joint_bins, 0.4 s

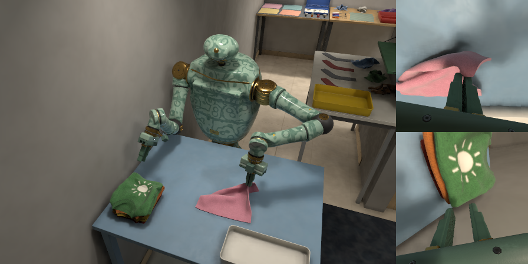R joints 42 -7 -13 107 33 -126 -43, 602 -147 160, 65 -5 -76, 76 13 64, 24. L joints 87 75 -89 125 96 -87 -108, 438 328 97, 24 -3 -97, 10 99 0, 3. Torso joints 284. Base. Camera 1334 607 1072, -68 -41 -60, -51 86 -2

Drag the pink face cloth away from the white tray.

128 128 128 128 128 128 128 56 124 145 129 134 127 138 102 0 128 128 128 128
